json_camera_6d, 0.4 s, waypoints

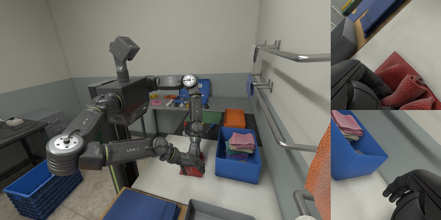R 119 260 650, 33 87 37, 94 -33 -9, 57, tips 12 4 105, 17 74 106, 3 74 105, -11 74 102, -23 75 91. L 156 304 891, 9 93 36, 34 -37 86, 6, tips 12 -25 105, 19 -44 106, 3 -44 106, -11 -40 103, -23 -40 92. Base. Camera 1447, -9 -92 -38
{"right": {"position": [0.119, 0.260, 0.650], "rotation": [-0.046, -0.375, 0.926, 0.941, -0.327, -0.086], "gripper": 0.057, "thumb": [0.012, 0.004, 0.105], "index": [0.017, 0.074, 0.106], "middle": [0.003, 0.074, 0.105], "ring": [-0.011, 0.074, 0.102], "little": [-0.023, 0.075, 0.091]}, "left": {"position": [0.156, 0.304, 0.891], "rotation": [-0.936, -0.046, 0.349, 0.340, -0.369, 0.865], "gripper": 0.006, "thumb": [0.012, -0.025, 0.105], "index": [0.019, -0.044, 0.106], "middle": [0.003, -0.044, 0.106], "ring": [-0.011, -0.040, 0.103], "little": [-0.023, -0.040, 0.092]}, "base": [0.000, 0.000, 0.000]}

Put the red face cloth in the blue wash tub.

{"right": {"position": [0.119, 0.260, 0.650], "rotation": [-0.046, -0.375, 0.926, 0.941, -0.327, -0.086], "gripper": 0.057, "thumb": [0.013, 0.004, 0.105], "index": [0.017, 0.074, 0.106], "middle": [0.003, 0.074, 0.106], "ring": [-0.011, 0.074, 0.102], "little": [-0.023, 0.075, 0.092]}, "left": {"position": [0.156, 0.218, 0.873], "rotation": [-0.991, 0.119, -0.056, -0.083, -0.238, 0.968], "gripper": 0.000, "thumb": [0.014, -0.048, 0.097], "index": [0.017, -0.032, 0.101], "middle": [0.004, -0.038, 0.102], "ring": [-0.011, -0.039, 0.103], "little": [-0.023, -0.041, 0.092]}, "base": [0.000, 0.000, 0.000]}
